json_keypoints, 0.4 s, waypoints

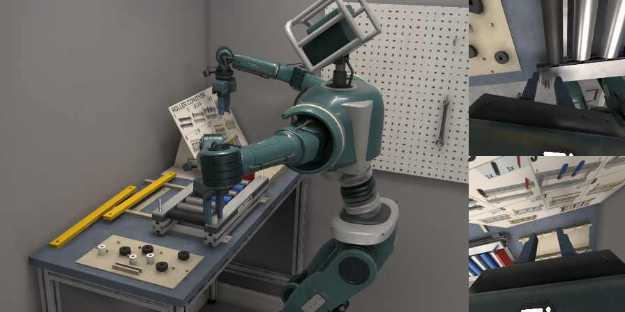R 540 -342 1020, 0 -1 -100, -2 -100 1, 38. L 294 262 893, -1 0 -100, -34 -94 0, 32. Base. Camera -318 1537 1586, 37 -86 -34, -92 -40 1
{"right": {"points": [539.3, -340.6, 1139.9, 540.4, -312.7, 1019.6, 539.2, -370.6, 1020.1]}, "left": {"points": [294.8, 262.7, 1012.8, 285.1, 238.2, 892.9, 302.9, 286.7, 892.7]}, "base": [0.0, 0.0, 0.000]}

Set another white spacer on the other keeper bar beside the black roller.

{"left": {"points": [301.2, 272.9, 1059.2, 292.9, 247.8, 939.3, 308.4, 297.2, 939.1]}, "base": [0.0, 0.1, 0.000]}
